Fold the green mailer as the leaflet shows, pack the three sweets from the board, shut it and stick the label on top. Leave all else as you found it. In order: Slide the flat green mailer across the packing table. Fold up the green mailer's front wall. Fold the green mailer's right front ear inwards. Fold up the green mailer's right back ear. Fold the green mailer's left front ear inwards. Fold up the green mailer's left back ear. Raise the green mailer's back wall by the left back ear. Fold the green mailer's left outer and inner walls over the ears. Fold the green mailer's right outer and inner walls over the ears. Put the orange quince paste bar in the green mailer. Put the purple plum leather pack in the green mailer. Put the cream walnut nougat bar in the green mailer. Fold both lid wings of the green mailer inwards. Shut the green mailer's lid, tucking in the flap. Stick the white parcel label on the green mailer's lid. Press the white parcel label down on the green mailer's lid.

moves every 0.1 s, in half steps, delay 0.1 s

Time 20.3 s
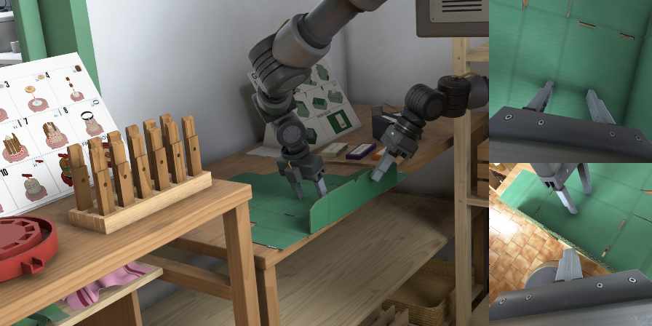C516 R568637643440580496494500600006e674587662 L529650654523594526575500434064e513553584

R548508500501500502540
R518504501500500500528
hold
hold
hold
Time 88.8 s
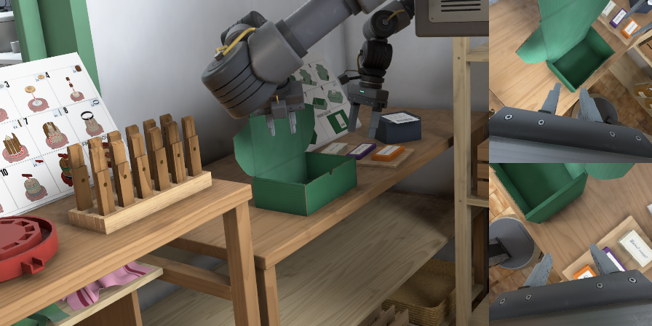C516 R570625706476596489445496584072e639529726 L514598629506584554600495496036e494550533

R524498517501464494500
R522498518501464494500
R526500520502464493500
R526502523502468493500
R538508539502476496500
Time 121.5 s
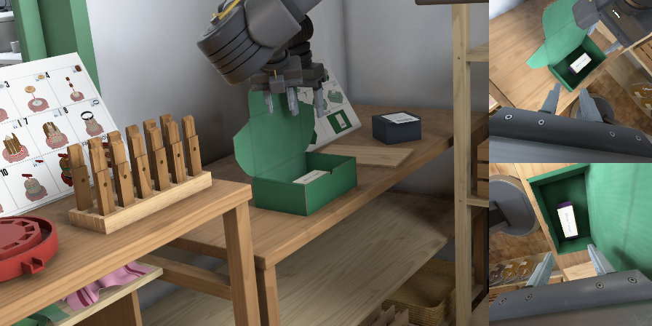C516 R531599668510598514421500561065e570496678 L514585628506584554600495496036e494535532

L500498500
hold
R511498514494500505497 L491502505500506500500
R532500544482500512500 L471508518503518500500
R549500571474500518500 L455514530504530499500
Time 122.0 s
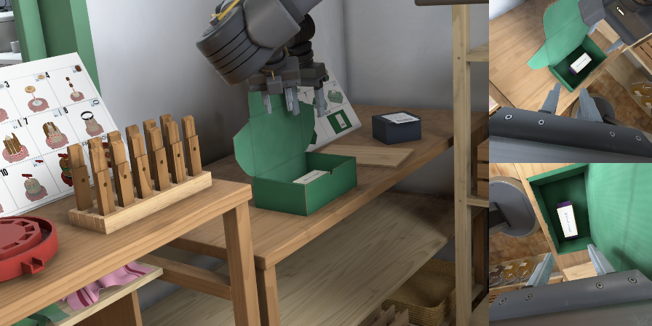C516 R533599670508599511421499561062e571496681 L512585629508584554600495493036e494535533

R557500582469500522497 L452516536503534500500
R556500581467502523500e625496626 L450514534503532500500
R556500578469502522497 L450514530506532501500
R551496571469500522500 L450514527506534501500
R542496566469500522497 L448514528506534501500
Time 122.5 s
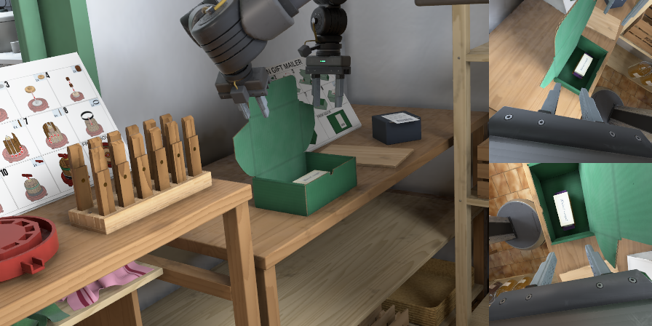C516 R547599691488598484421501562056e600495714 L498589638525582552593495463036e492532540

R518494565471500521500 L448516531504532502500
R492488570471500521497 L446518532503532500500
R461478569471500521500 L456512525503526500500
R434472562469500522497 L474506513
R437472542476500519500
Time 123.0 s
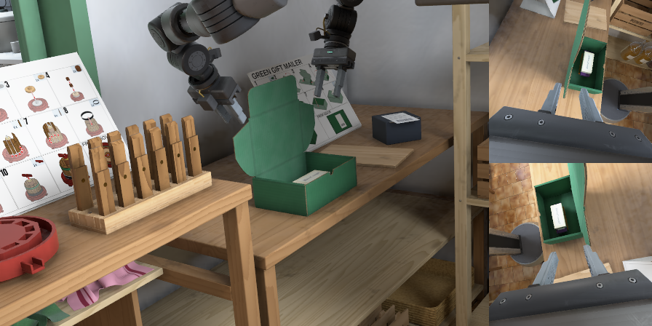C516 R546596709470585458421503561047e619499724 L486593645539580547579497439036e491522562

R466484514489500509497
R488492501
R502500499500502500497
hold
R501502502500500500497 L500500500
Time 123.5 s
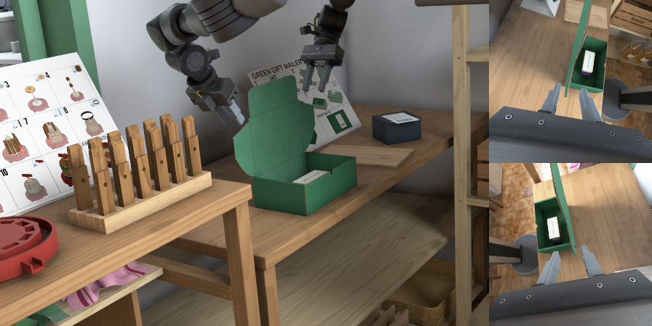C516 R539593713465580451421503561041e614502721 L486593645538580547579498439036e491522563

R497512500500500500495 L501512502500502500500
R494538492 L505538503
R492560486501500502500 L510558510
R490568487 L511566514
R493556491 L510552513
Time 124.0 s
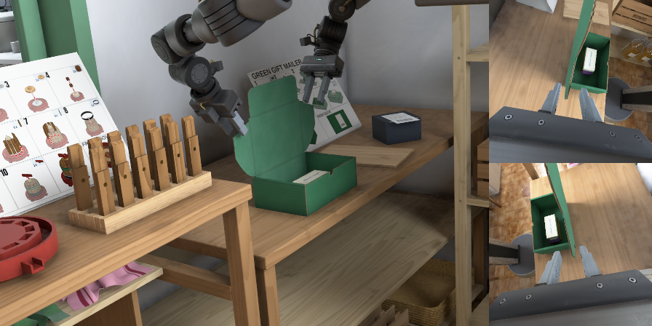C516 R538602711464580451421502561036e612508718 L487602646539580546579497438036e494524567

R498530494 L505526506
hold
L500498497501500502500
R500498500502502499464 L500498497501500502464
L500500500
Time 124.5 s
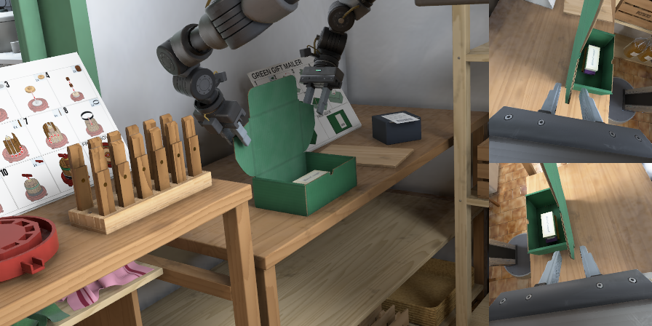C516 R537608710464580452421502561036e609514715 L488607647538580546579498438036e497526571

R500500500500500500500
hold
hold
hold
R505500496501506502500 L506500498501494502500
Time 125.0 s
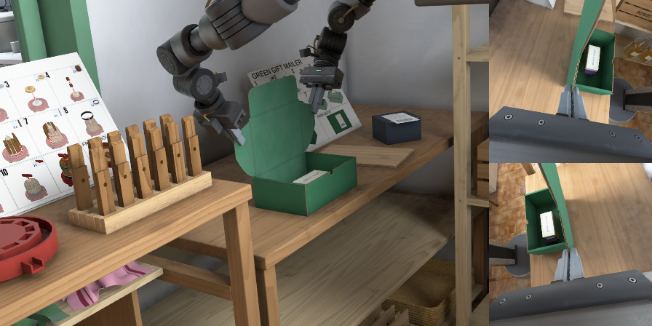C516 R537608711464580452421501562002e609513715 L488607647538580547579498438002e497526571

R514500489504520505500e559494533 L515502493504480505500
R521502481505532509500e586500541 L521502488509468508500e506572385
R524502479504536512500e593512534 L524502486512464509500e519576388
R521502478504536512500 L521502488513464507500
R517504479503536513500 L521504491512462506500
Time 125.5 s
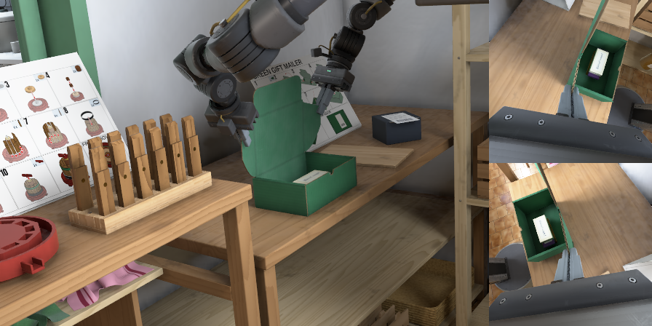C516 R541608707449580467437493578002e624513722 L492607645521580557591507458002e497538551

R515504480500538513500 L521504494514462504500
R515504478500538513500 L522504493514464504500
R514504476500536513500 L522504493512464503500
R513506477498536514500 L522506495515464503500
R511508476498536514500 L522506495514464502500
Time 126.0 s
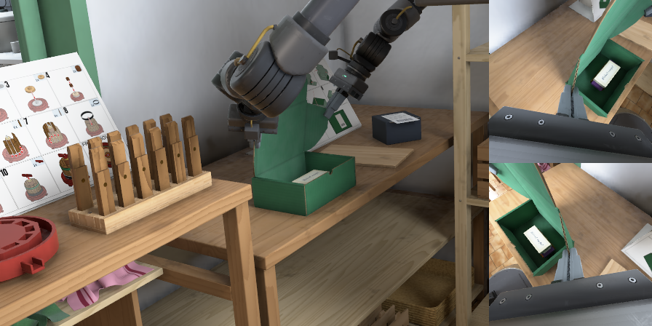C516 R545609701433574490469485594002e641521723 L497608642494574567599514492002e506551534

R509506475497536512500e522536485 L520506497513464500500
R507506477496534511500 L520504499513464500500
R505506478495534509500 L518506501512464499500
R503506478495536509500 L518506501512464499500
R501506479495536509500 L518504504510464497500
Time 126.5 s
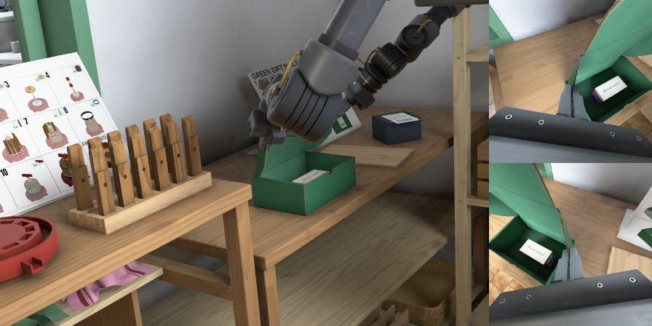C516 R547611695426566513504485599002e647532719 L502610642470567568595514528002e520562527

R499504480493536508500 L517504505510464497500
R497504480493536508500 L515504506510464497500
R495504481492536509500 L513504507509464495500
R492502481491536507500e472540461 L512502509511462494500e543518548
R491502482492536506500e463536460 L513502510509462493500
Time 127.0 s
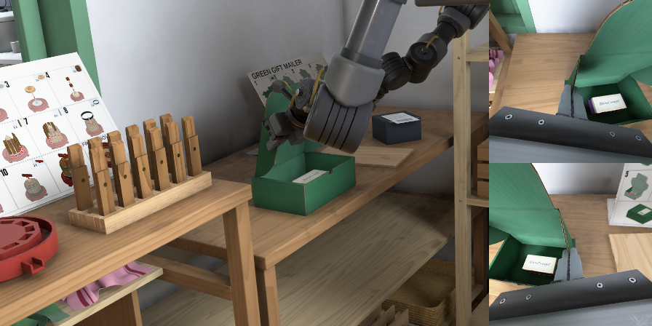C516 R547612690430562535539492592002e645545709 L506610643450562560580507559002e534570533

R491502482493536508500e457536455 L510502510509464495500
R492502483493536508500e453534453 L510502510509464495500
R489500483492536509500e444528452 L510502510509464495500
R495506484497532512500 L511504507513468500500
R503516485508520519500 L516512498517480512500
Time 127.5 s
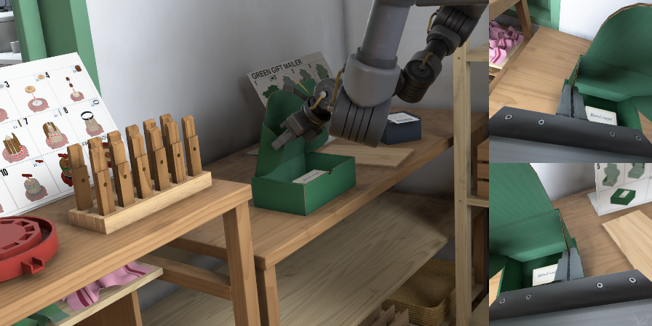C516 R544612686440560553567502574002e632554697 L509611646434560545556498583002e546574549

R513524484515506526500e486538437 L518520488520492522500
R520528487522498528500e522552431 L518524484521502529500
R523528490527494527500e543556428 L516526482519508531500
R521530494527490525500e546550433 L515526483516510533500
R519532498530488522500e543542432 L510528484513512533500
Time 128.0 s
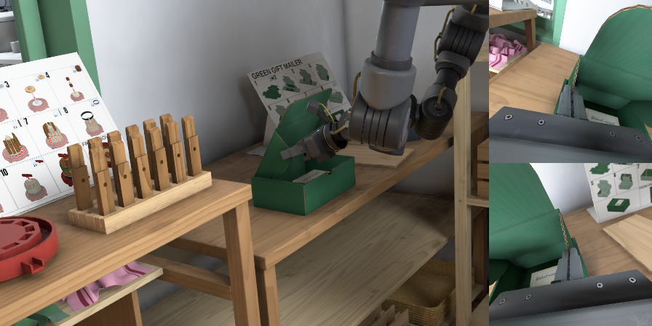C516 R547618683431538562569505573002e631565681 L513616643423537552554494584002e555576549

R516532500531486519500e535538429 L507530487510512533500
R514528499525488516500e525530435 L506526488508510527500
R510516497515494509500e512516457 L504516492504506515500
R504504499
R500500500 L500500500
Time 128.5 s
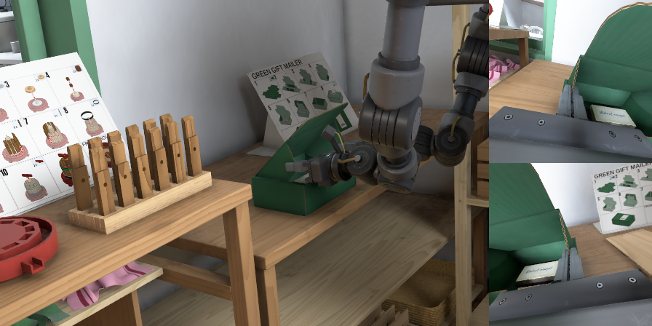C516 R551625682421513560561498580002e638573665 L515622640423512563563502577002e560577550

hold
L500500500500498500514
hold
hold
hold
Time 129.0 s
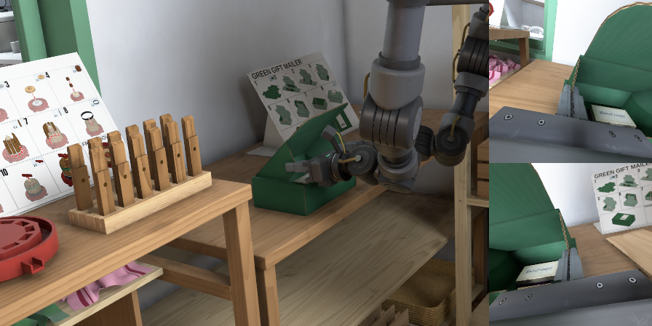C516 R551625682421513560560498580002e638573665 L515622640423512562563502578010e560577550

hold
hold
L509496488500502500540
L530488464497504500540
L538480445494510499540
L521474445488520497500
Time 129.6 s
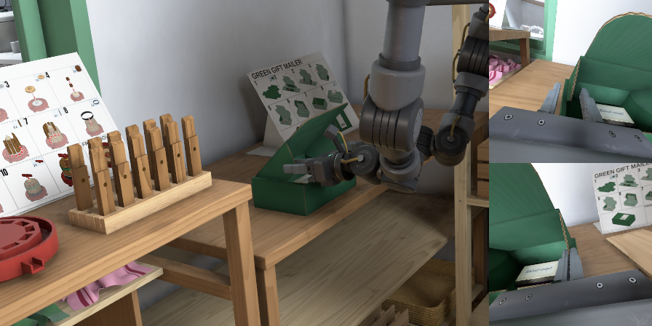C516 R551626682421513560560498580002e638573665 L518621637423513563564503577045e560577545

L498470453483530498500
L486466460480534498500e388462407
L486462466480534498500e390450419
L490456475480532498500e398444433
L494450487480532498500
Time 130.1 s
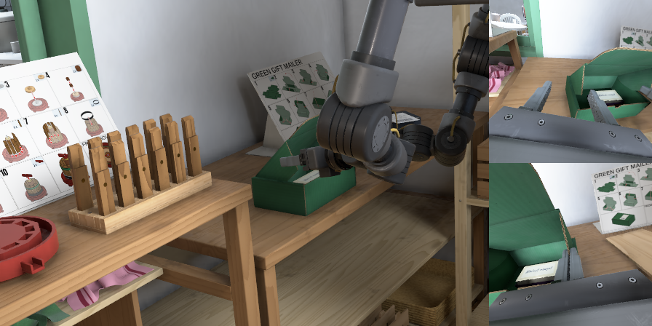C516 R551626682421513560561498580002e638573665 L519613624441526577581511558070e537570520

L496446495480532498500
L498444504480534498500
L499440511480534498500
L500438513479534496500
L502442516479532496500
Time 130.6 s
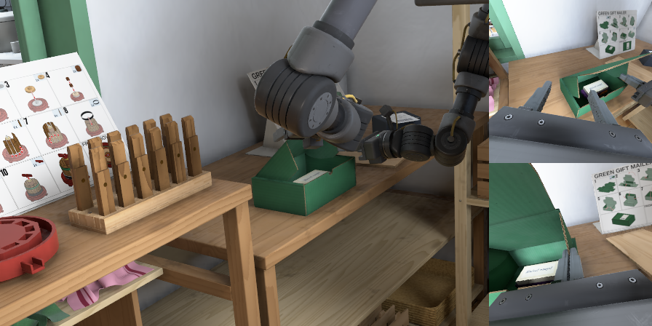C516 R551625682421513560560498580002e638573665 L518599623466542584594517529070e514553510

L505450522480532498500
L506460533480534498500e424418542
L511474543479534496500e431424565
L514490553479532496500e445440582
L517498560479532496500
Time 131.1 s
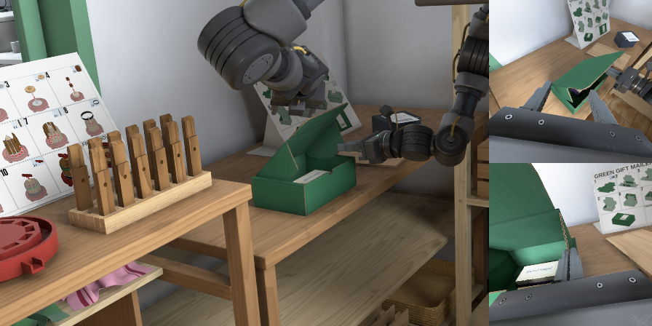C516 R551625682421513560560498580002e638573665 L520587630492558581598518497070e494533517

L520502564478532497500
L518504565478532497500
L519504566478532497500
L521506565479532496500
L521504565479532496500
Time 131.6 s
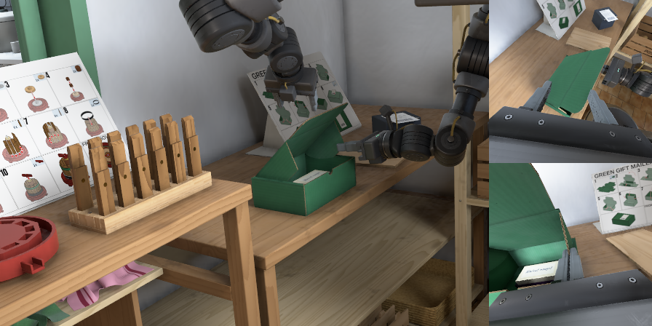C516 R551625682421513560560498580002e638573665 L525588646516572568593511466070e487522544

L522506559479532496500
L521506552480528498500
L523512535484522500500e523474584
L527526509493512501500
L530536489500504503500
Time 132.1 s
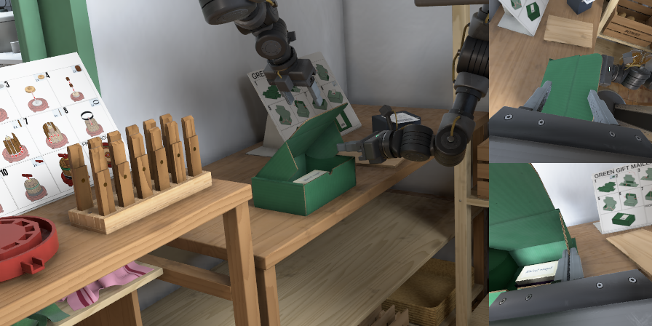C516 R551626682421513560560498580002e638573665 L531590661534582547581501441070e491514571

L526536482506500508500
L520534484510500513500
L516540488511500514500
L509544493511500514500
L502544499512500516500
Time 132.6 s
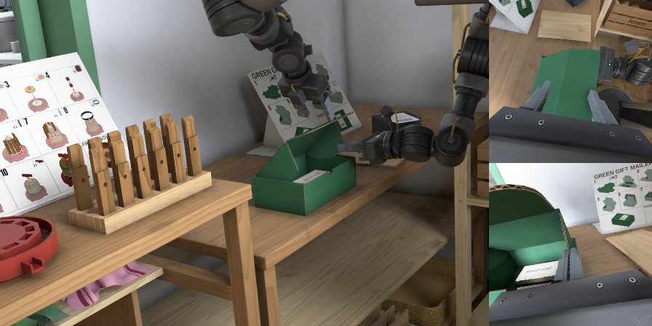C516 R551626682421512560561498580002e638573664 L537599658529582550579509440070e493521569

L495542504512498518500
L488542507512498518500
L482540512512500516500
L474534518511500514500
L475526517509498511500
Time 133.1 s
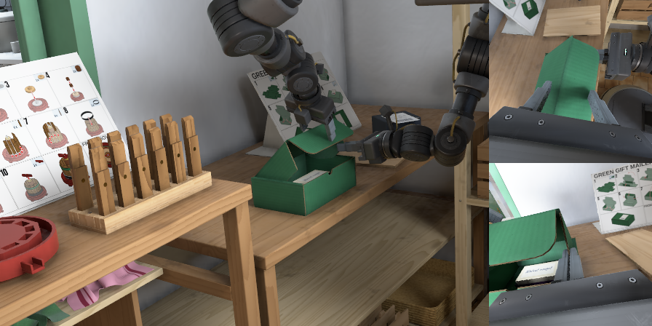C516 R551626682421513561561498579002e638573665 L536610659518579558576526441070e497530567

L485512510
L494504505
Le498496504
L498500501501500502500
hold
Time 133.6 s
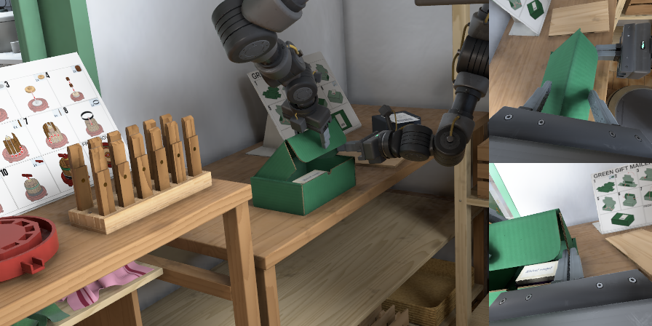C516 R551626682422513561561498579002e638573665 L533613661514578561576532443070e498532567

L503496498500500500500
L511486491498500497500
L519478485494500492500
L519472485491498489500
L516474488491500489500
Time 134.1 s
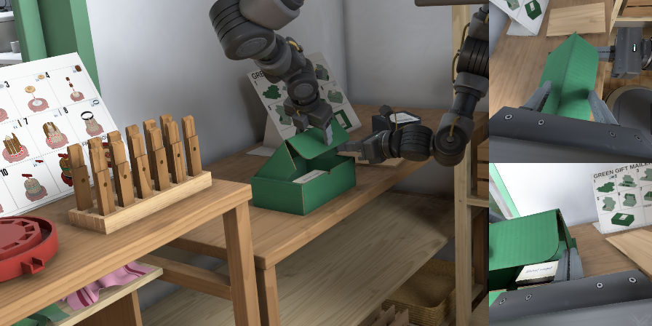C516 R551625682422513561561498579002e638573665 L535611660516579559576528442070e497530567

L508486494495500494500
hold
hold
R500498500500498503510
hold
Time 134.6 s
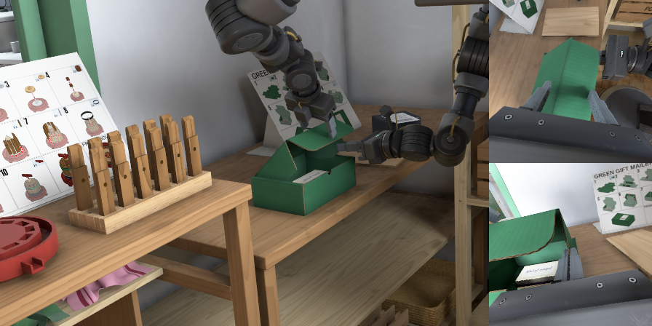C516 R551625682421513560561498579002e638573665 L537607658520580556578522441070e496528567

hold
hold
hold
hold
hold
R502500499500500500500
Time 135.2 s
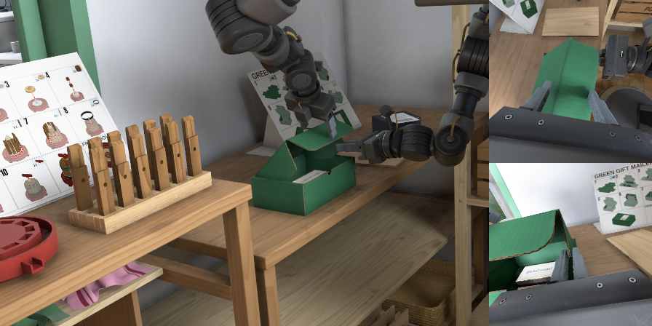C516 R551625682421512560560498580012e638573665 L537607658520580556578522441070e496528567

R503500498500500500540 L500500500
R524498491500496500540e527500509
R549496482500488497540e560500521
R548494487501478494540e577492546
R534496501501470492535e573478567
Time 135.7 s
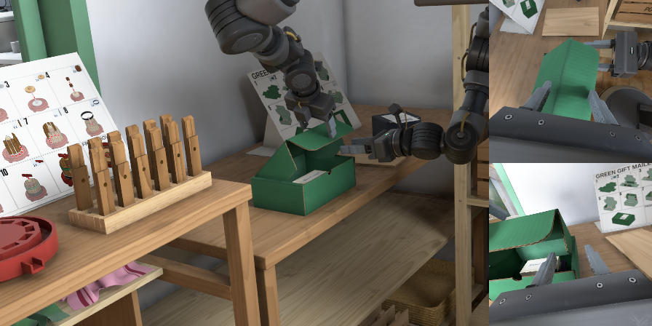C516 R557625679418514555555497583062e644573667 L537607658520580556578522441070e496528567

R522498515501464489500e557466582
R521498519501462489500
R521498519501462489500
R518500516501462489500
R511500517501462489500
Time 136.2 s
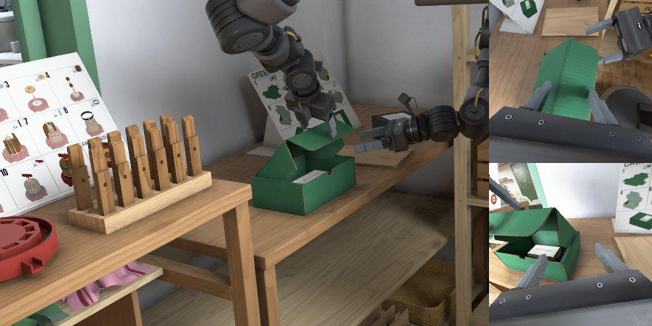C516 R564624683406522527526492596090e659564688 L537607658520580556578522441070e496528567

R502502516501462489500
R494502512501464489500
R489502511500464487500
R483502511500464487500e470452549
R479502509501462489500e461454544
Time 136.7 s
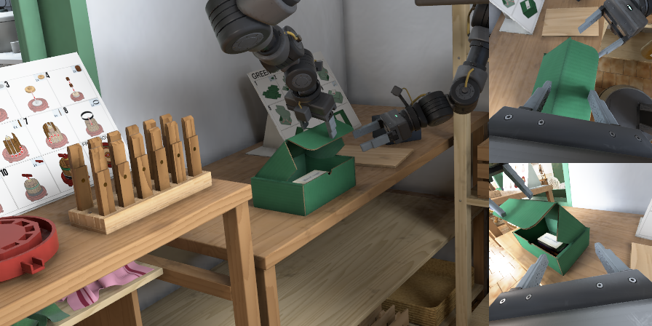C516 R563624687405532495491490599090e660551704 L537607658520580556578522441070e496528567

R478502507501462489500
R476502509502464486500
R476502509502464486500
R475502507501462489500
R478504505501464489500
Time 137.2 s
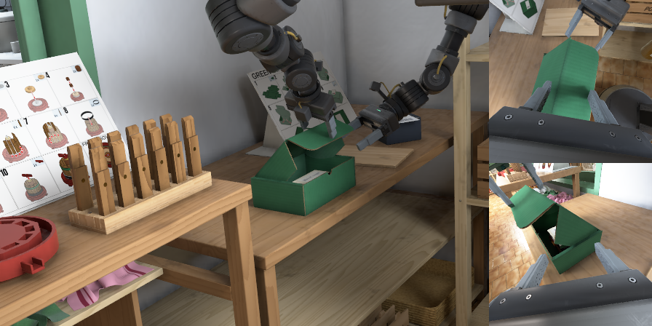C516 R557625689417542464457492590090e648540713 L537607658520580556578522441070e496528567

R477502503501464489500
R474506500501464489500
R468512495501464489500
R464514490501464489500
R469516489501466489500
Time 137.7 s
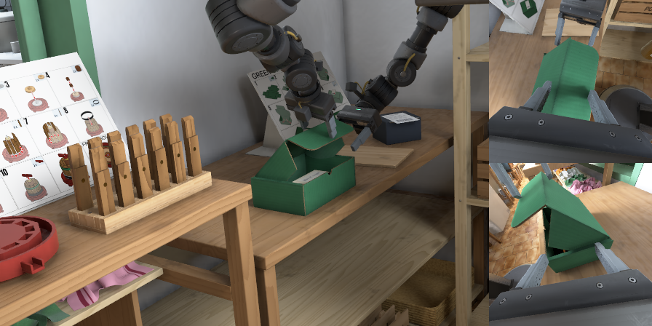C516 R550627689438550440429497571090e631537712 L537607658520580556578522441070e496528567

R478518492501478492500
R489522493
R498518497
hold
hold
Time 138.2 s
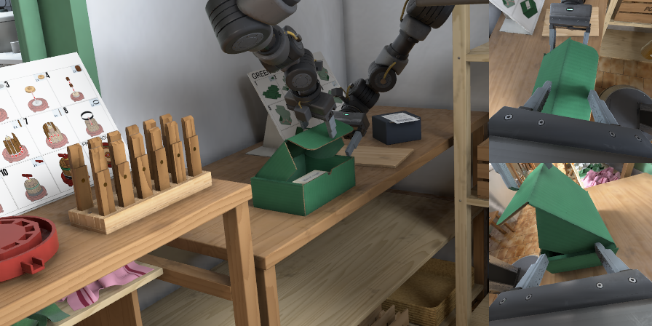C516 R546630688448552432421499561090e618542703 L537607658520580556578522441070e496528567

hold
L492518506504502505500
L486532508506506508500
L482538512507504509500
L478536515509502511500
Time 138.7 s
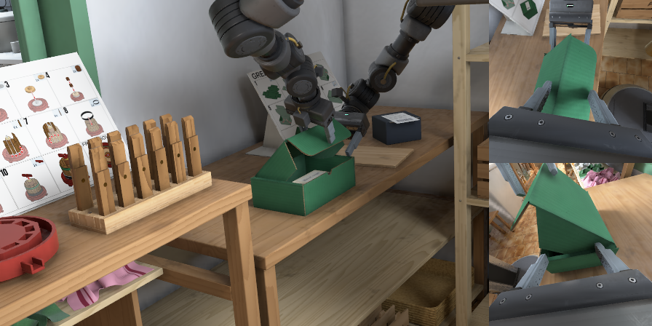C516 R546630688448552433420499561090e618542703 L535611659519579558575526440070e497530567

L477536516507500509500
L480534516505500506500e513514507
L487536510504500505500e515514509
L497540502
L503544498
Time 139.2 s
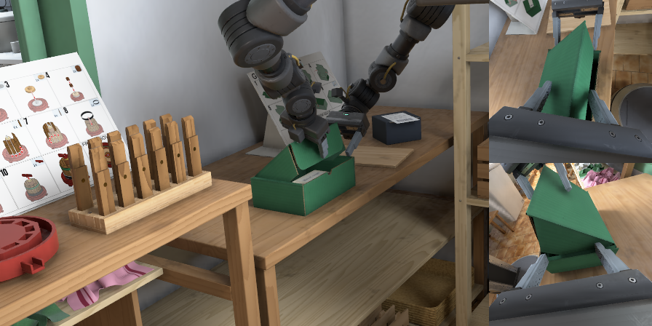C516 R546630688448552433420499561090e618542703 L532620662515577562573534441071e500535568

L505542496499498498509
L510526490491498489500
L518508484481500479513
L520502484477500475500
L522510485479500473500
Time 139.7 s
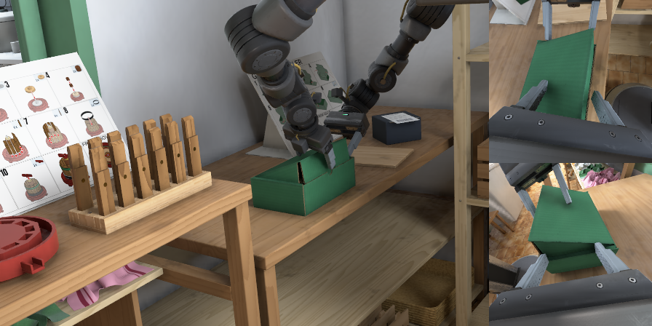C516 R546630688448552432420499560090e618542703 L534626660521580557576523439084e503538569

L516520488481500476500
L514522492485502481500
L509524493487502487500
L506524495490500490500
L503516498
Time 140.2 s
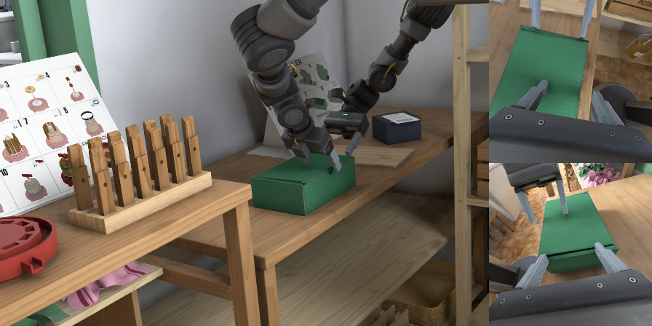C516 R546630688448552432420499560090e618542703 L537630657534582547578503438084e506538574

L502508499
hold
hold
R520486515506506498460 L484476492494502499460
R539462530513512497460 L466448486493502501460e460454491
R540454532518514506460 L442438487492500506460
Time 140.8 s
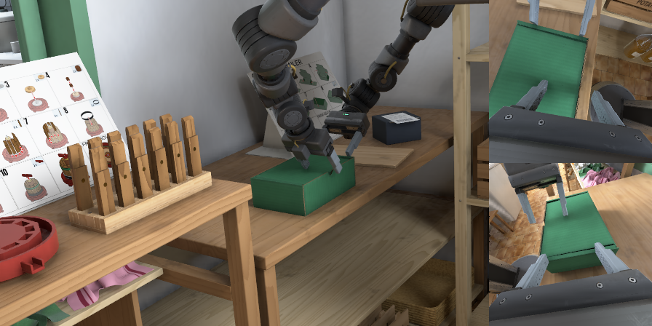C516 R547630688447554434421498561090e620539706 L536630656535582544578500437084e506538574

R531472516521514517460e570462547 L421452484487500510460
R521486507524516524466 L404460482486500511465
R518492506524516524500 L400466483486500511500
R515494509523516525500 L424478488488500507500
R516494508523516525500 L466490496
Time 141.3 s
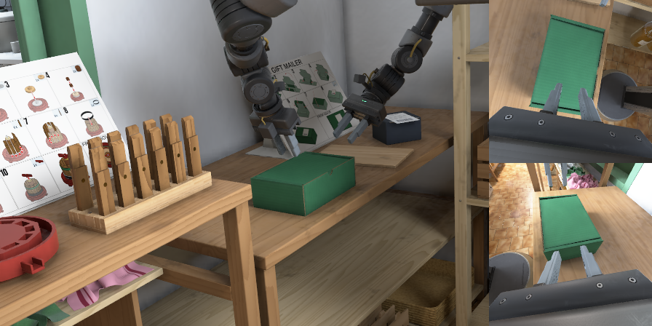C516 R555623693431556454433474569034e638529719 L515617652528589536578500437032e496523574

R519494508523514525500 L494498499498502501500
R522492508524514527500
R522494508524516527500
R522494508524516527500
R522494508523516525500
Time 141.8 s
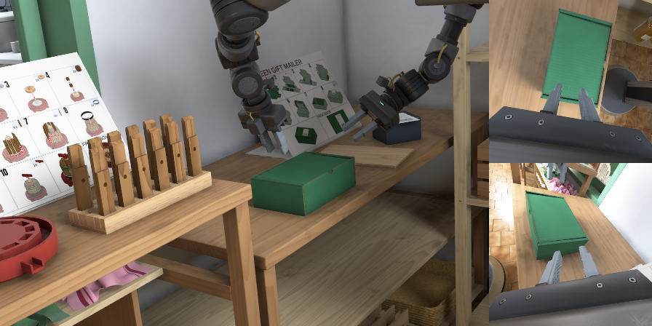C516 R560621696414545476452445568034e650535717 L510616651527590533578500437032e496521576

R523494510523516525500
R526496510523516525500
R526496510525516526500e519548462
R524494511525516526500e512548457
R523494513524516527500e512552450
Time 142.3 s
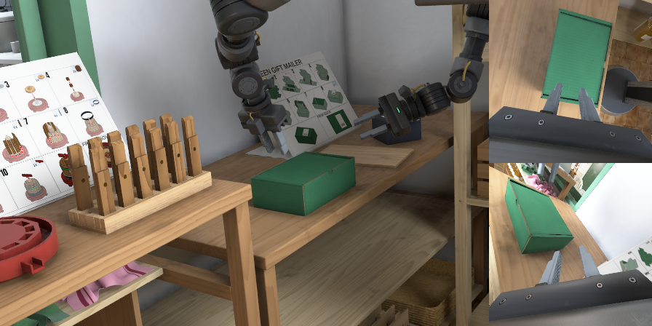C516 R566620699404527497477422558034e658545709 L510616652527590533578500437032e496521575

R525496516523516525500
R526496517523516525500
R529496520522518521500e523552436
R533496522518522514500e532538444
R538498529514528502500e538518467
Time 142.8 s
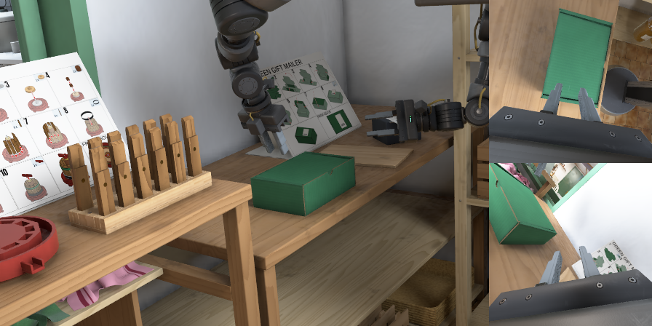C516 R573618703401503515503409542034e662559695 L510616652527590533578500437032e496521575

R537498534508532494500e546502487
R541498542506534488500e549496494
R544500549504536486500e542494498 L500500500
R547500552504536486500e527496499
R549502556504536486500
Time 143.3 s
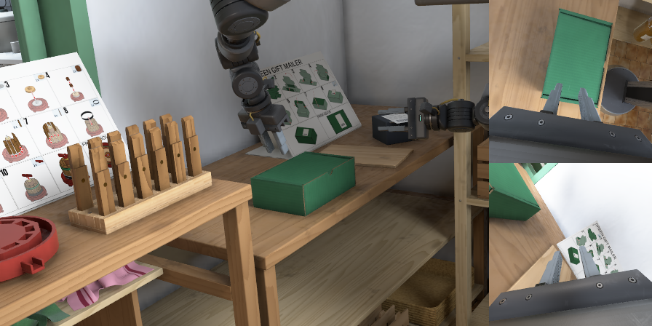C516 R584618713410506543508405531034e674560690 L510616652527590533578500437032e496521576

R548502554506536488500
R548502554507536487500
R548502554506536485500e524506481
R549500556504536486500e524508476
R551500554504536486500e513510477
